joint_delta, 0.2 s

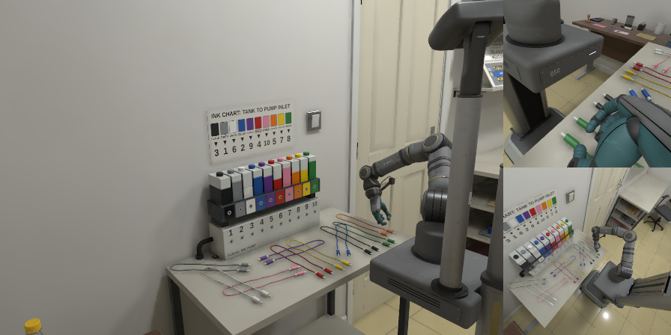R joints 65 56 54 95 153 -90 91, 327 -134 71, -50 -28 -82, -24 95 -18, 11, tips 15 23 91, 15 56 92, 5 37 63. Torso joints 532. Base. Camera -468 1073 696, 79 -56 -26, -59 -81 -5

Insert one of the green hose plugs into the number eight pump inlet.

R488626468412533435564500t500500500i500500500m500500500 B500500500
